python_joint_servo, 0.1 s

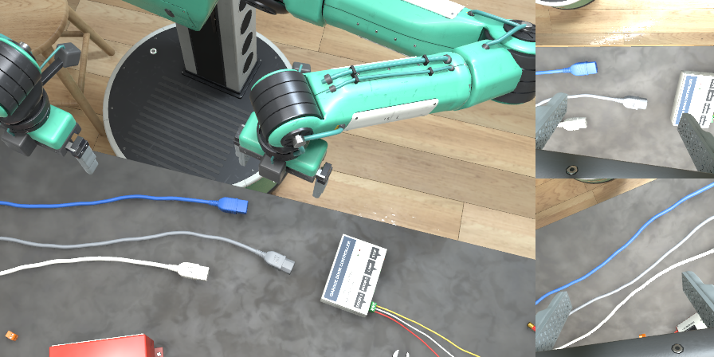R joints 111 7 -86 90 -69 96 -94, 493 91 230, 0 0 -100, 0 100 0, 110. L joints 154 81 -126 126 113 -107 46, 378 407 213, 0 0 -100, 0 100 0, 110. Torso joints 488. Camera 700 534 1086, -33 -15 -93, -43 90 0
right.servo_j([1.937, 0.114, -1.494, 1.573, -1.206, 1.681, -1.647])
right.gripper.move(0.110)
left.servo_j([2.682, 1.422, -2.202, 2.206, 1.972, -1.861, 0.794])
left.gripper.move(0.110)
torso.move(0.488)

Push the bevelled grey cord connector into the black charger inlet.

right.servo_j([1.937, 0.114, -1.494, 1.571, -1.205, 1.683, -1.649])
left.servo_j([2.681, 1.423, -2.202, 2.204, 1.971, -1.862, 0.792])
left.gripper.move(0.070)
